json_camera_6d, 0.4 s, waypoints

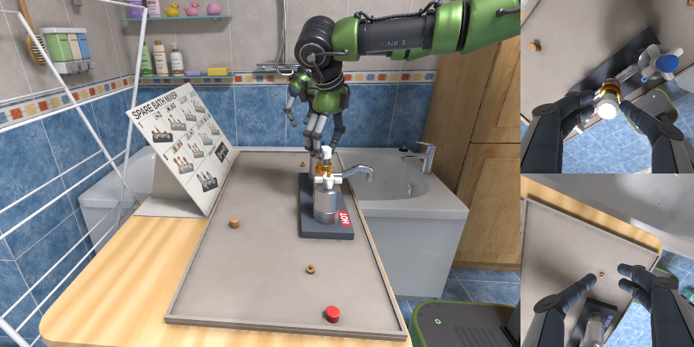R 135 -173 969, 3 90 43, 93 -18 32, 29, tips 0 -24 146, 12 23 147, -12 23 146. L 150 -57 687, -5 93 37, 75 -21 62, 35, tips 0 27 146, 12 -26 146, -12 -25 147. Base. Camera 406, -3 -90 -43
{"right": {"position": [0.135, -0.173, 0.969], "rotation": [-0.370, -0.392, 0.842, 0.929, -0.181, 0.324], "gripper": 0.029, "thumb": [0.000, -0.024, 0.146], "index": [0.012, 0.023, 0.147], "middle": [-0.012, 0.023, 0.146]}, "left": {"position": [0.150, -0.057, 0.687], "rotation": [-0.654, -0.309, 0.690, 0.755, -0.207, 0.623], "gripper": 0.035, "thumb": [0.000, 0.027, 0.146], "index": [0.012, -0.026, 0.146], "middle": [-0.012, -0.025, 0.147]}, "base": [0.000, 0.000, 0.000]}

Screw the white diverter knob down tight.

{"right": {"position": [0.135, -0.173, 0.969], "rotation": [-0.370, -0.393, 0.842, 0.929, -0.181, 0.324], "gripper": 0.029, "thumb": [0.000, -0.024, 0.146], "index": [0.012, 0.023, 0.147], "middle": [-0.012, 0.023, 0.146]}, "left": {"position": [0.150, -0.057, 0.687], "rotation": [-0.951, 0.154, -0.269, -0.306, -0.315, 0.898], "gripper": 0.035, "thumb": [0.000, 0.026, 0.146], "index": [0.012, -0.026, 0.146], "middle": [-0.012, -0.025, 0.147]}, "base": [0.000, 0.000, 0.000]}
